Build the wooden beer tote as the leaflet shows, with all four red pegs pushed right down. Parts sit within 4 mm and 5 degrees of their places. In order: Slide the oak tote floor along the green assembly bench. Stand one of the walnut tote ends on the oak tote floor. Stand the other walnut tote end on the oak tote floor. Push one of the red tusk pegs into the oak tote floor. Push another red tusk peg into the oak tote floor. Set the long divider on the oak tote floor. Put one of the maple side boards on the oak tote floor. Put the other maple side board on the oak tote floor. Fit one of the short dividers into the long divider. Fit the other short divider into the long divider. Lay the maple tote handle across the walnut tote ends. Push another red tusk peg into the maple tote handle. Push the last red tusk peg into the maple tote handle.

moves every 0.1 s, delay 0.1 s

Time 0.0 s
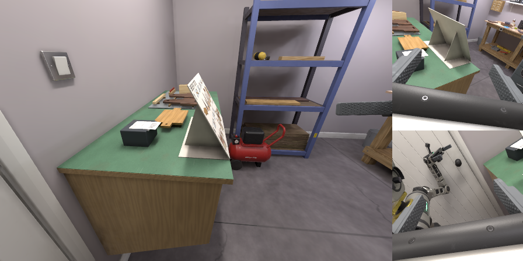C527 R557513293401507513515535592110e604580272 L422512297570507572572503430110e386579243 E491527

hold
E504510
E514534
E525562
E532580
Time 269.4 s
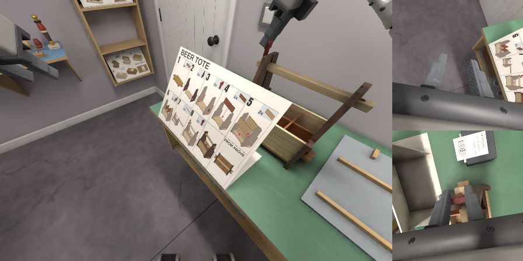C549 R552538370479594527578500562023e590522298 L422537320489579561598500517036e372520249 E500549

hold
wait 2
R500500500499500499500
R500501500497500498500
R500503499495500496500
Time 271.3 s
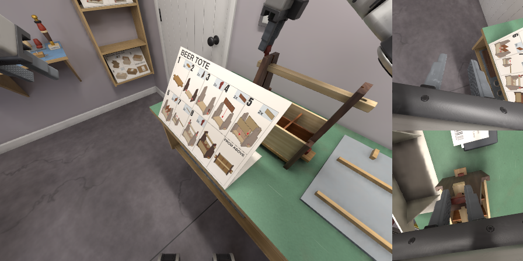C549 R553541370491599512578500562023e580517302 L422537320489579561598500517036e372520249 E500549

R500495500504500503500
R500495500506500504500
R499496501506500505500
R500497501506500506500
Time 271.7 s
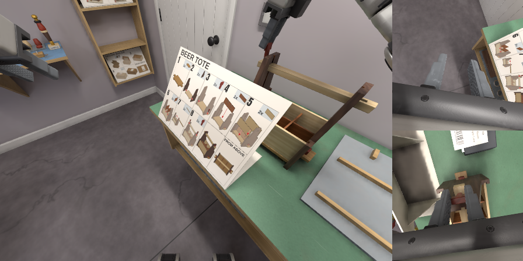C549 R552539370487598517578499562023e583518300 L422537320489579561598500517036e372520249 E500549

R500497500506500506500
R500498500505500504500
R500499500503500503500
hold
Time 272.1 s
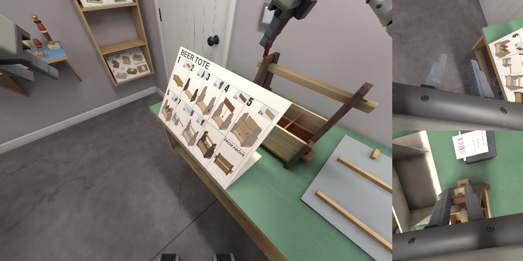C549 R552538370480595525578500562023e589521298 L422537320489579561598500517036e371520249 E500549

R500500500501500500500
hold
R500500500
hold
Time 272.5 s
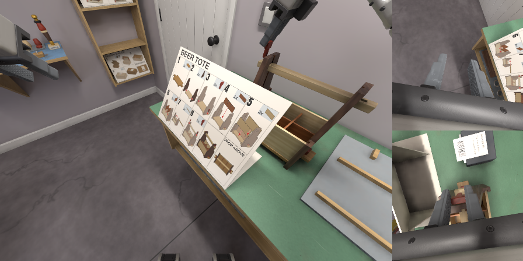C549 R552538370479594527578500562023e590521298 L422537320489579561598500517036e372520249 E500549

R500500499498500499500
R500501499497500498500
R500503499495500496500
R501504499493500494500
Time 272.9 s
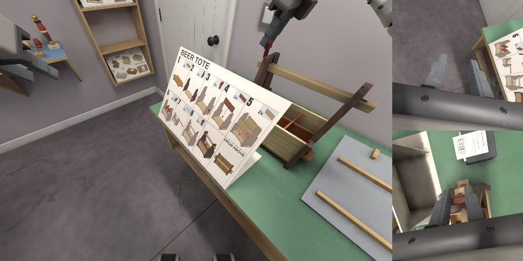C549 R552538370480595525578500562023e588521298 L422537320489579561598500517036e372520249 E500549

R502504498492500493500
R502504498493500494500
R501505499495500496500
R500507499497500498500
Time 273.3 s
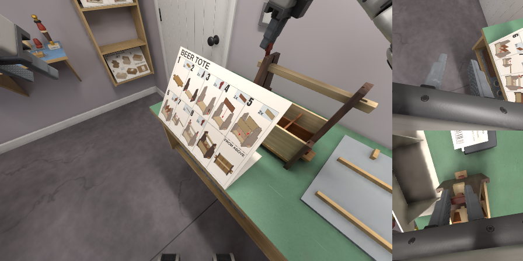C549 R553540369490599513578500562023e581517301 L422537320489579561598500517036e372520249 E500549

R501507499499500499500
R501505499
R500503500
hold
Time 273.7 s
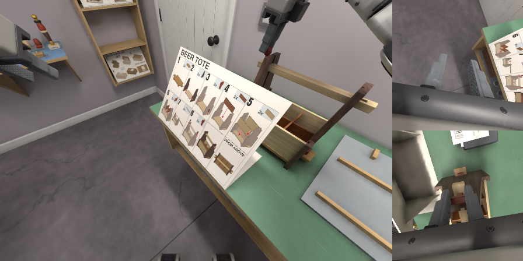C549 R553543369491599512578500562023e581518301 L422537320489579561598500517036e372520249 E500549

hold
hold
R501500500501500501500
R501500499503500502500
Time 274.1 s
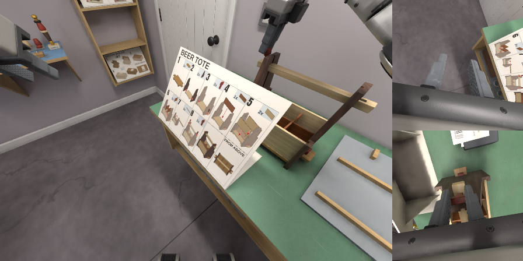C549 R553543369491599512578500562023e581518301 L422537320489579561598500517036e372520249 E500549

R501501498505500504500
R501502498507500506500
R502503498507500507500
R502503498507500506500
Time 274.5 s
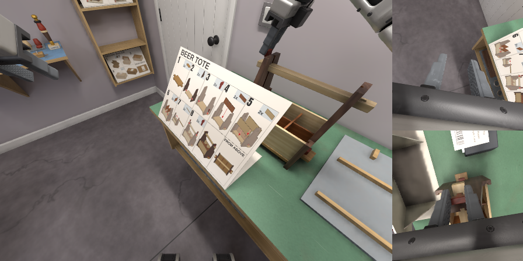C549 R554544368484597521578500562023e588522299 L422537320490579561598500517036e372520249 E500549

R501507499505500504500
R500510499503500502500
R500509500501500501500
R500507500
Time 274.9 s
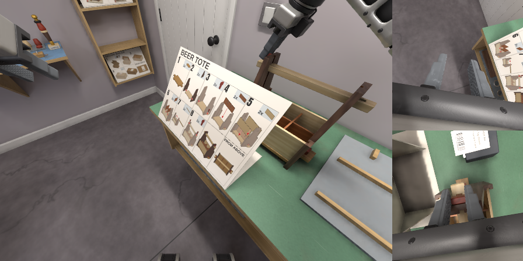C549 R554547368479594527578500562023e595527295 L422537320490579561598500517036e371520249 E500549

R500504500
hold
hold
R500503500500500500513
hold
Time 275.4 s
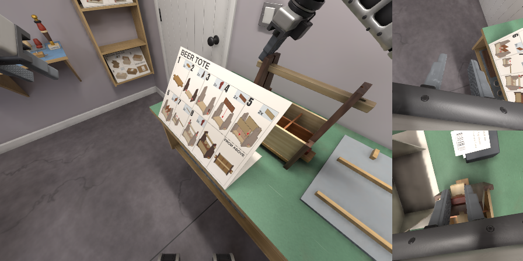C549 R554548368479594527579500562024e595528295 L422537320489579561598500517036e372520249 E500549

hold
hold
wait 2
R498495503
R495488507
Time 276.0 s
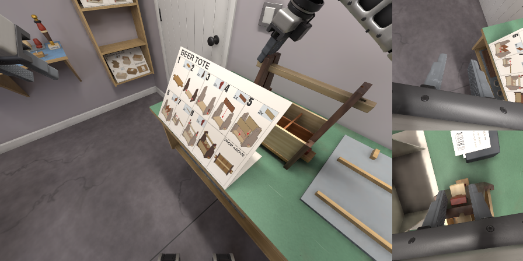C549 R554548368479594527579500562036e594527295 L422537320489579561598500517036e372520249 E500549

R495483507
R499481504500502500500
R509482495501504500500
R520485484501506500500
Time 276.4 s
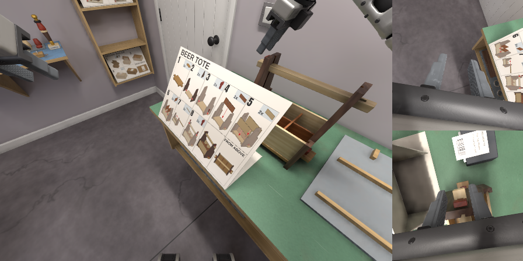C549 R553541370479594528580500560036e592523296 L422537320489579561598500517036e372520249 E500549

R530486475501508500500
R537485470502510500500
R539484467502511499500
R540484466501511499500
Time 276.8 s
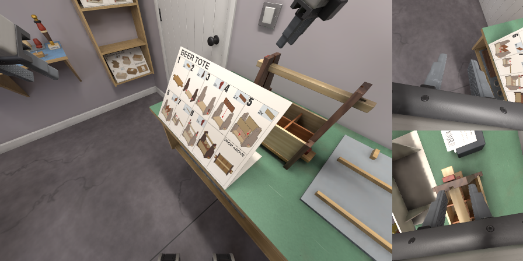C549 R567534359484593533587498549036e606523286 L422537320490579561598500517036e372520249 E500549

R540487466501510500500e530496467
R540493466502510500500e531498461
R540501467502511500500
R539507467501511500500
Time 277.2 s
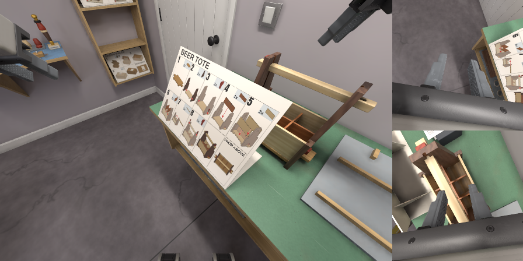C549 R582530345489592537593496536036e616522274 L422537320490579561598500517036e372520249 E500549

R539513467501510500500
R540516467501510500500
R540517466502511500500
R539518466502511500500
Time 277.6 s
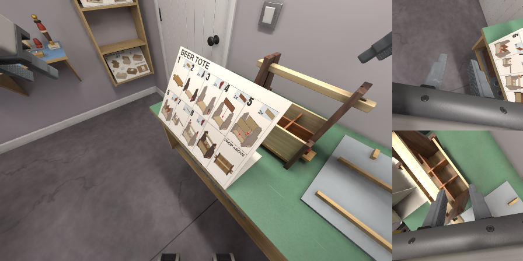C549 R602536329496591542598495519036e628526248 L422537320490579561598500517036e372520249 E500549

R539518467501510500500
R540518467501510500500
R540518467502510499500
R539517466502511499500
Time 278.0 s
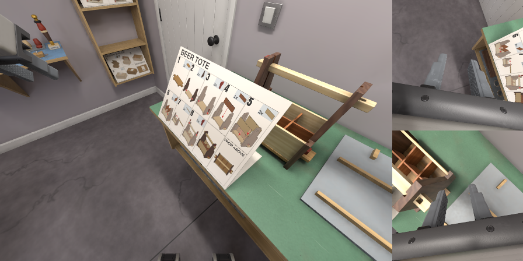C549 R617543316502590544600495504036e629526229 L422537320490579561598500517036e372520249 E500549

R539517466502511500500e490497452
R539518466502510500500e488501457
R540518466502510500500e487502463
R540517466501511500500
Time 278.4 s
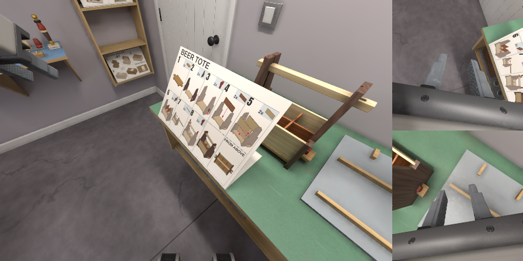C549 R634550301510588546599495488036e625524207 L422537320490579561598500517036e372520249 E500549

R540517466501511500503
R540518466502511499500
R539518466502511499500
R539517466502511500500e489508482
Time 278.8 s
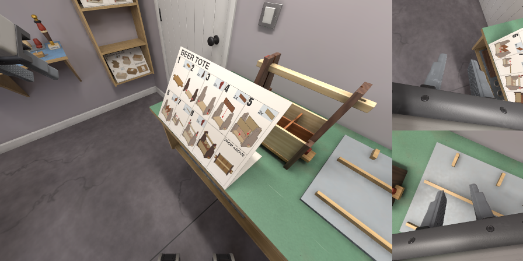C549 R654559284519587546595495470039e617525191 L422537320490579561598500517036e372520249 E500549

R540517466502510500500
R540518466502510499500
R539518466501511499500
R539517466501511500500
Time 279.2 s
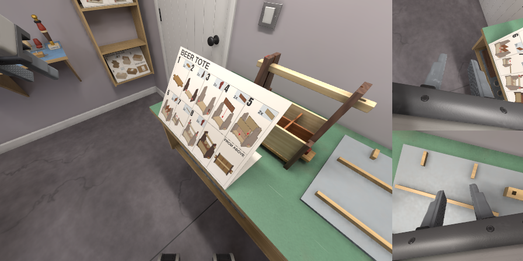C549 R671567269526585545589496455039e614528186 L422537320490579561598500517036e372520249 E500549

R540517466502511500500e497510497
R540518465502511499500e500512500
R539518465502511499500
R539517466502511499500
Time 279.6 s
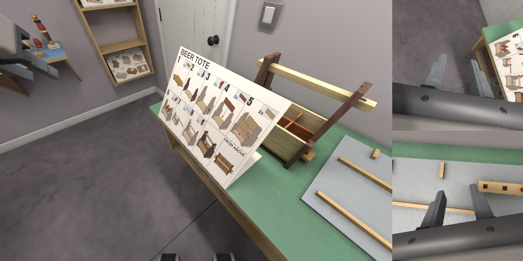C549 R686574256533584543582497443039e613531186 L422537320490579561598500517036e372520249 E500549

R539517466502511499500
R539517466501510500500
R537516468501510500500
R533515472501509499500
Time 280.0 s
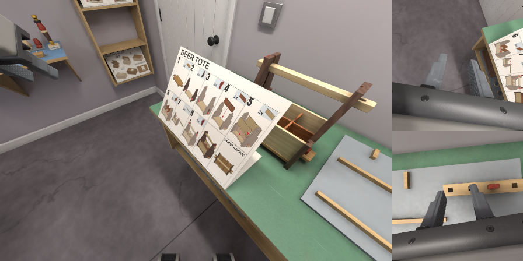C549 R706583238540583539570499429039e617536191 L422537320490579561598500517036e372520249 E500549

R525511478501507499500
R516506486501505499500
R509503493
R504501498500501500500
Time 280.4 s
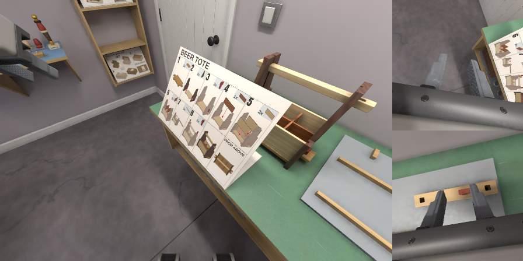C549 R715587230544582536563500423039e620538197 L422537320490579561598500517036e372520249 E500549

hold
hold
hold
R500504500
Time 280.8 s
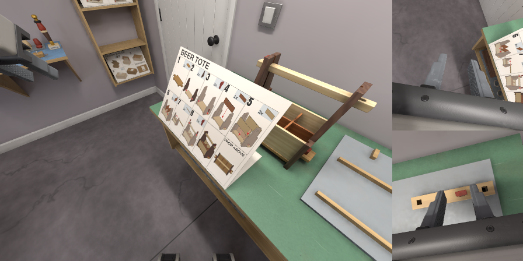C549 R716587230544582536563500422039e620538197 L422537320489579561598500517036e372520249 E500549

R500510500
R500518500
R500524500
R500524500e500515506
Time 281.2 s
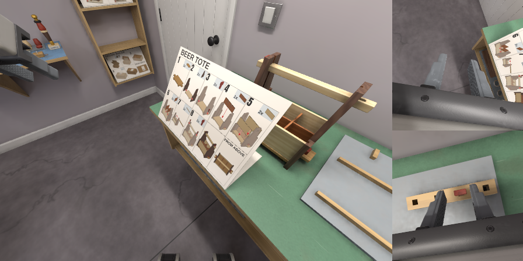C549 R716594229544582536563500422039e620541199 L422537320490579561598500517036e372520249 E500549

R500521500
R500514499
R500506500
R500502500500499500500
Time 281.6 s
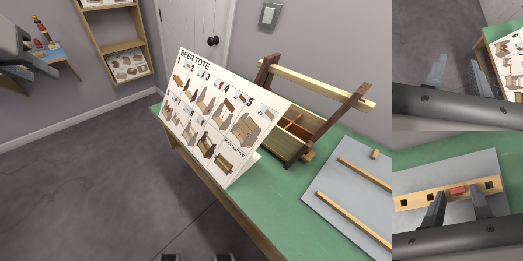C549 R716601230544582536563500422039e620545200 L422537320489579561598500517036e371520249 E500549

hold
hold
R500499500500500500470
hold
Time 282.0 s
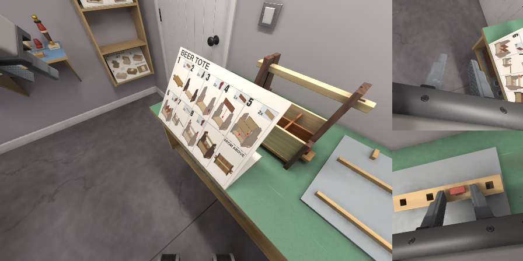C549 R716601230544582537564500423027e621545201 L422537320489579561598500517036e372520249 E500549

hold
hold
R500500500500500500490
R500500500500500500490
R500500500500500500490
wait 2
R500498500
R500494500
R499486500
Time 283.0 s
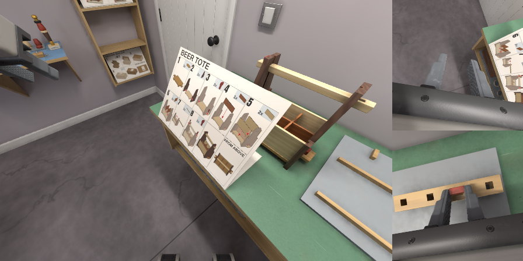C549 R716601230544582537564500423023e621545201 L422537320489579561598500517036e371520249 E500549

R499478500
R497475502500499500500
R493476506500497500500
R485480512500494500500
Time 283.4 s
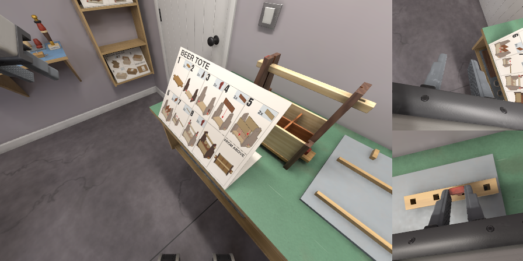C549 R715591230544582537565500424023e620539196 L422537320489579561598500517036e372520249 E500549

R476483517500491500500
R467482524500487500500e487496479
R461481529500485500500e486498480
R459480531500484500500
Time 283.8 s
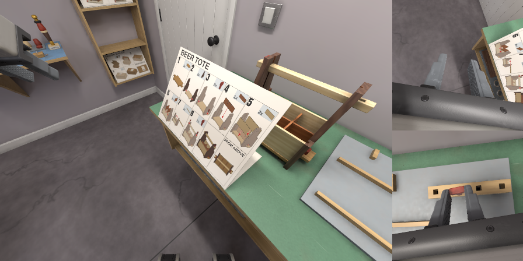C549 R703582239538582543576499435023e614537188 L422537320489579561598500517036e372520249 E500549

R458480531501483501500
R457480531501483501500
R457480531500483501500
R457480530500484501500e497498496
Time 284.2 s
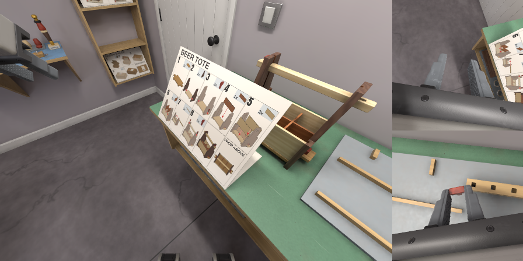C549 R687575251528582550588499452023e611534184 L422537320489579561598500517036e372520249 E500549

R457480531501484501500e499501499
R458480531501483500500
R458479530500483500500
R457480530500483501500
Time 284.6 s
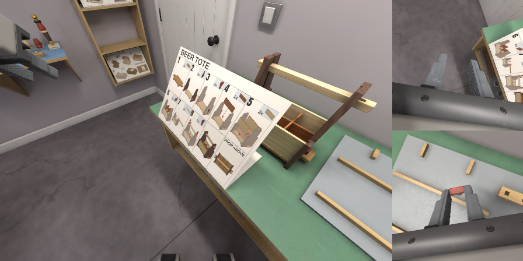C549 R668566264515582556597499475023e610533182 L422537320489579561598500517036e372520249 E500549

R457480531500483501500
R458480530500484500500e509500511
R458480529500484500500
R458479529501484501500
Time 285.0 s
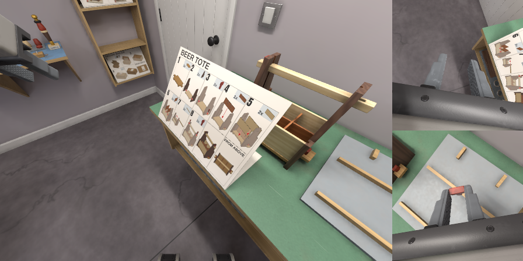C549 R647556279499582557600499503023e615531188 L422537320489579561598500517036e372520249 E500549

R457480529500484501500
R457480529500484500500
R458480529500483500500e517499529
R458479528500483501500
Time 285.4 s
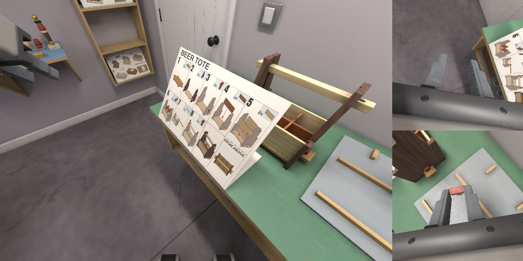C549 R628547291485582555596499527023e621529198 L422537320489579561598500517036e372520249 E500549

R458479528501484501500
R458480528501484500500
R459481527500485500500
R465484524500487500500
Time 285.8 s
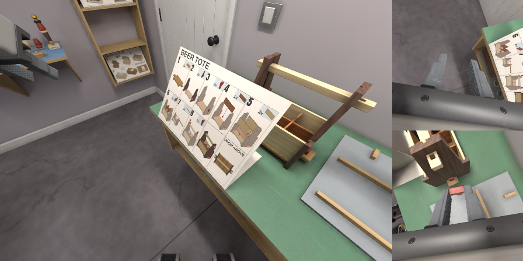C549 R612539302473582551588499548023e626527211 L422537320489579561598500517036e372520249 E500549

R472489520500490500500
R479498516500493501500
R485507513
R491510509501499500500
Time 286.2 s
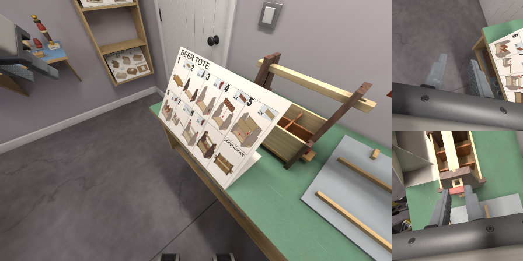C549 R599535312465582545579500561023e629526227 L422537320489579561598500517036e372520249 E500549

R495508506
hold
hold
hold
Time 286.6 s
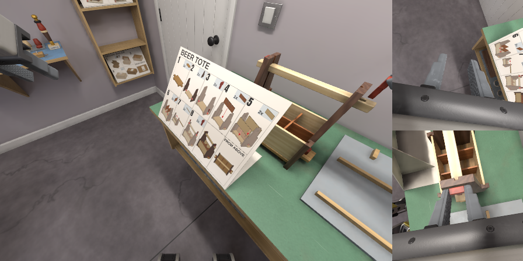C549 R597538314465582546579499562023e629526227 L422537320489579561598500517036e372520249 E500549

R498502502499500500500
R497505504
R498506503
R499507501
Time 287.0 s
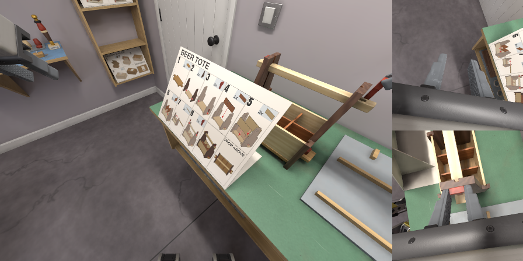C549 R596539315465582545579500562023e629526228 L422537320489579561598500517036e372520249 E500549

R500509500
R500512500
R499514501
R500514500
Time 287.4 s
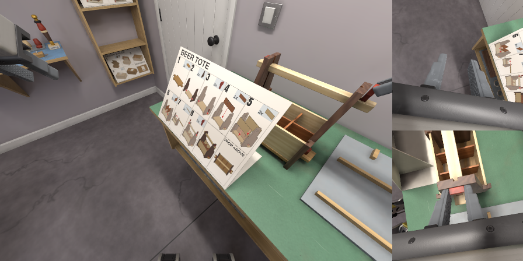C549 R595543316465582545579500562023e629526226 L422537320489579561598500517036e372520249 E500549

R501510500
R500507500
hold
hold
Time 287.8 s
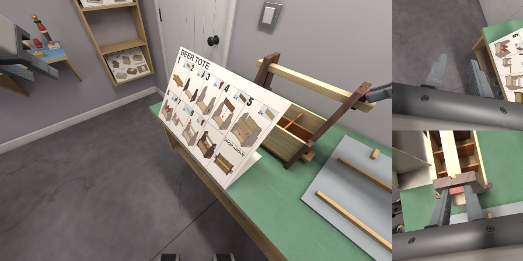C549 R596547316465582545579500561023e629526224 L422537320490579561598500517036e372520249 E500549

hold
R500503500499499500513
hold
hold
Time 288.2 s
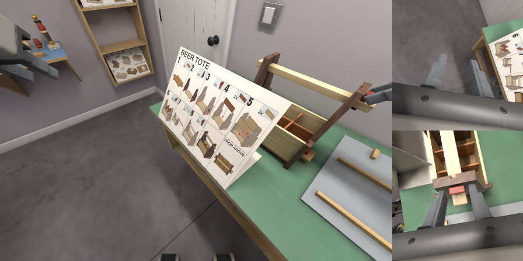C549 R596548316464582545578500562036e629526224 L422537320489579561598500517036e372520249 E500549

hold
hold
hold
R502496497
R505489493
